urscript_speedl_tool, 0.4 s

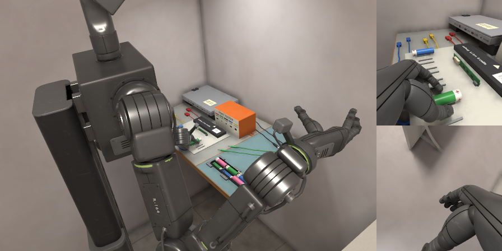R 234 303 488, 26 -13 96, 96 9 -25, 81, tips 13 -10 103, 18 89 104, 3 90 105, -11 90 102, -24 88 86. L -65 782 1127, 53 77 35, 55 0 -83, 16, tips 13 -19 105, 13 -59 105, 6 -37 62, -8 -34 55, -18 -32 50. Base. Camera 805, -7 52 85, 99 12 0

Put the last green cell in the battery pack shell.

speedl(in_tool([0.000, 0.000, 0.000, 0.00, 0.00, 0.00]), a=5) # right
rq_move(0) # right
set_thumb([0.000, 0.000, 0.000]) # right
set_index([0.000, 0.000, 0.000]) # right
set_middle([0.000, 0.000, 0.000]) # right
set_ring([0.000, 0.000, 0.000]) # right
set_little([0.000, 0.000, 0.000]) # right
speedl(in_tool([-0.004, 0.000, 0.005, 0.00, 0.00, 0.00]), a=5) # left
rq_move(243) # left
set_thumb([-0.001, -0.018, 0.000]) # left
set_index([0.000, 0.020, 0.000]) # left
set_middle([0.000, 0.000, 0.000]) # left
set_ring([0.000, 0.000, 0.000]) # left
set_little([0.000, 0.000, 0.000]) # left
set_base([0.000, 0.000, 0.000])
